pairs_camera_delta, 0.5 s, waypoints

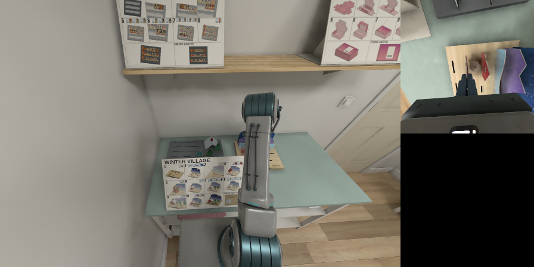R 344 113 886, -2 73 69, 3 -69 73, 1. Base. Head -3 43. Camera 810, 0 -73 -68

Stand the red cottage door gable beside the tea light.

position x=-1 y=+7 z=+6 rotation rx=+0.2 ry=+0.1 rz=-0.1 grip=-1 | base forward=+0 left=+0 turn_left=+0.0
